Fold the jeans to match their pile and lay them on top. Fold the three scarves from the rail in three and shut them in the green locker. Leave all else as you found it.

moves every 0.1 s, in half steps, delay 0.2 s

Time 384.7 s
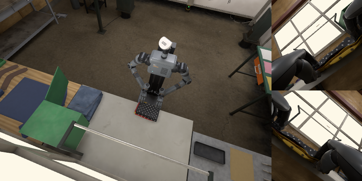C559 R535864426477561424482421442004t514539623i524558626m506560626r487556621e499838547 L578864412477560424518580558003t516461623i525441625m506442626r487449620e674838496

L500504500
R500506500
hold
hold
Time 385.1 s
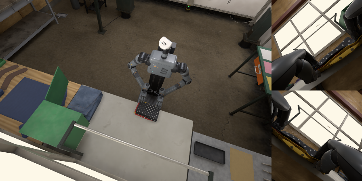C559 R535864427477561424482421441004t514539623i524558626m506560626r487556621e499838548 L578863412477561424518580558003t516461623i525441625m506442626r487449620e674838496

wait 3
R498504499 L498504499
R498498499 L498500499
R498490499 L500492500504500499500
R498480499504500499500 L501484498507500498500
R499472497506500500500 L499474496507500498500
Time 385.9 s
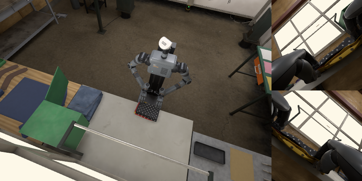C559 R535863426477562425481421441003t514539623i524558626m506560626r487556621e499838548 L578863412477561424518579558002t516460623i525441625m506442626r487449620e674838496

R498468493506500500500 L498468493506500500500
R497464489504500499500 L497468491504502499500
R496464486505500497500 L496466488504500499500
R495466484505500497500 L496466486504500499500
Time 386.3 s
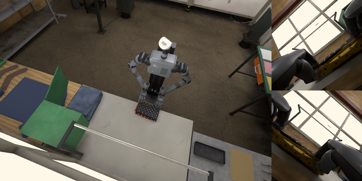C559 R535859426477564427481423439002t514540623i524558626m506560626r487555621e500838549 L578859412477564427519577561002t516460622i525441625m506442626r487451619e674838498

R493468483504500499500 L497466484505500497500
R494468481504500499500 L495468484
R494468481 L495468484503500499500
R494470481503500499500 L495468484503500499500
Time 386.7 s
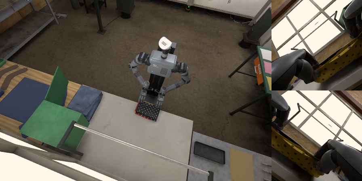C559 R533851422478568430481426435002t514540623i524558626m506560626r487555621e502839548 L577851409478568430520574565002t516460622i525441625m506442626r487452619e672839499

R494470481 L495470484503500499500
R494470481 L496470482
R494470481502500501500 L494470481502500501500
R494472481e497506472 L494472479
